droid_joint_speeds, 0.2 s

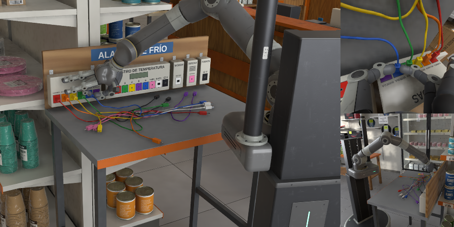R joints -25 52 26 80 -29 18 -55, 637 571 56, 33 52 -79, -37 84 40, 8, tips 0 -16 157, 30 125 156, 0 15 159, -30 126 156. Torso joints 728. Camera -1175 637 687, 91 -20 -36, -20 -98 4

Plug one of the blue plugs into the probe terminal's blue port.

[0.01, 0.09, 0.03, -0.15, -0.02, 0.09, -0.08, 1.00, 0.000, 0.000, 0.000, 0.000, 0.000, 0.000, 0.000, 0.000, 0.000, 0.000, 0.000, 0.000, 0.000]
